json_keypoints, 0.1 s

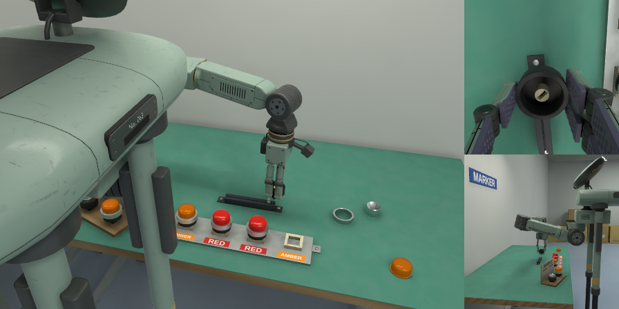R 490 -310 88, 0 0 -100, -99 10 0, 47. Base. Camera -377 -400 716, 83 20 -52, 24 -97 1
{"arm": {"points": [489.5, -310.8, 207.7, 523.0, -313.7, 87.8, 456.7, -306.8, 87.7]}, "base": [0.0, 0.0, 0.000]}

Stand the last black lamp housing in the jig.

{"arm": {"points": [440.9, -337.7, 208.5, 469.7, -330.5, 88.5, 411.9, -343.8, 88.5]}, "base": [-0.2, 0.1, 0.000]}
